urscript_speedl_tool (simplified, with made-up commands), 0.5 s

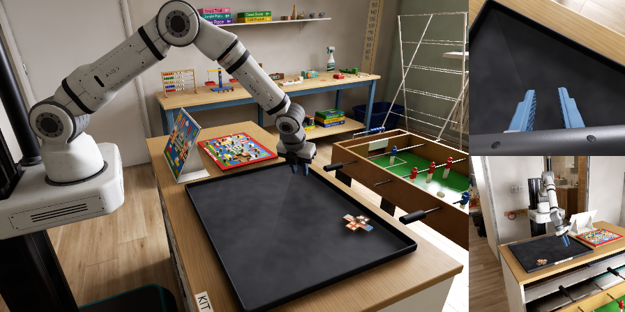R 193 462 850, 23 92 33, 81 0 -58, 28. Base. Camera 536, -2 42 91, 100 5 0

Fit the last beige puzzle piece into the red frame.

speedl(in_tool([-0.102, 0.268, -0.036, -0.32, -0.12, 0.79]), a=5)
rq_move(189)
set_base([0.000, 0.000, 0.000])
